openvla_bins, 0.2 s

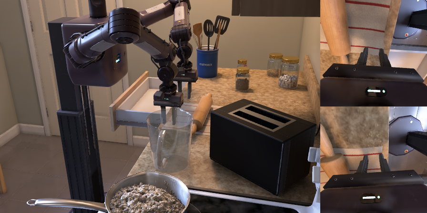R 37 59 1415, 4 92 40, -95 -8 29, 30. L 113 -51 1599, 3 92 39, -95 -9 29, 30. Base. Camera 1559, -4 -92 -40

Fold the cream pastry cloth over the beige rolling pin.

128 133 130 128 128 128 70 124 141 142 128 128 128 70 128 128 128
